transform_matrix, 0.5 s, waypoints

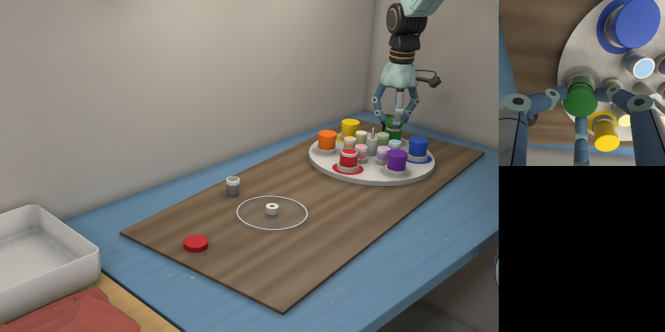R 438 -286 84, 1 0 -100, 45 89 1, 39, tips 0 -29 146, 23 13 146, -24 13 146. Base. Camera -228 1122 628, 57 -71 -41, -78 -63 1
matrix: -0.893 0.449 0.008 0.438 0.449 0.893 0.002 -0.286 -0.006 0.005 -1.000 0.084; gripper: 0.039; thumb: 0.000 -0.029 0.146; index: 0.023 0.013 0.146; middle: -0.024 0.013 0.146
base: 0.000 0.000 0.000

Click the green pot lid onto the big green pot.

matrix: -0.893 0.450 0.009 0.438 0.450 0.893 0.002 -0.286 -0.007 0.005 -1.000 0.070; gripper: 0.024; thumb: 0.000 -0.022 0.143; index: 0.014 0.007 0.142; middle: -0.015 0.007 0.142
